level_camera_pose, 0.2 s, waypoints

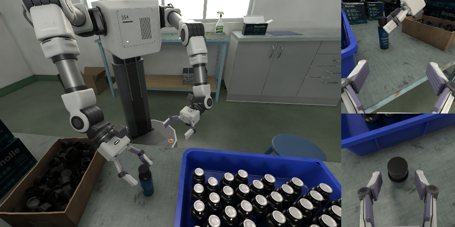R -102 396 281, 67 64 -37, -48 0 -87, 58. L -1 403 464, -64 14 -76, -76 0 65, 96. Camera 489, -2 56 83, 100 4 0
R474599320567564463452500413058 L500601366436514424424500565096

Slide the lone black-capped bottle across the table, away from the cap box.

R478602319567564463451500413058 L500601366436514424423501564096
